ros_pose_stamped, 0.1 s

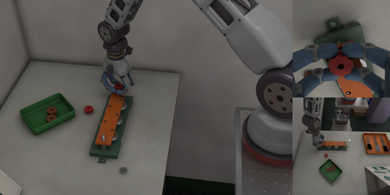R 713 -286 64, -1 1 -100, -94 34 1, 4, tips 18 -11 130, 18 9 130, -18 9 130, -18 -10 130. Base. Camera 441 735 972, 13 -73 -67, -99 -16 -2
pose: {position: {x: 0.7132, y: -0.2858, z: 0.0637}, orientation: {x: 0.577, y: -0.817, z: -0.006, w: 0.000}}
gripper: {position: 0.0044}
thumb: {thumb_x: 0.0184, thumb_y: -0.0111, thumb_z: 0.1296}
index: {index_x: 0.0184, index_y: 0.0093, index_z: 0.1296}
middle: {middle_x: -0.0184, middle_y: 0.0092, middle_z: 0.1297}
ring: {ring_x: -0.0184, ring_y: -0.0098, ring_z: 0.1298}
base: {forward: 0.0000, left: 0.0000, turn_left: 0.000}

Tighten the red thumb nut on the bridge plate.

pose: {position: {x: 0.7131, y: -0.2849, z: 0.0647}, orientation: {x: 0.585, y: -0.811, z: -0.006, w: 0.000}}
gripper: {position: 0.0000}
thumb: {thumb_x: 0.0183, thumb_y: -0.0062, thumb_z: 0.1265}
index: {index_x: 0.0184, index_y: 0.0018, index_z: 0.1256}
middle: {middle_x: -0.0184, middle_y: 0.0020, middle_z: 0.1256}
ring: {ring_x: -0.0184, ring_y: -0.0018, ring_z: 0.1258}
base: {forward: 0.0001, left: 0.0000, turn_left: 0.000}
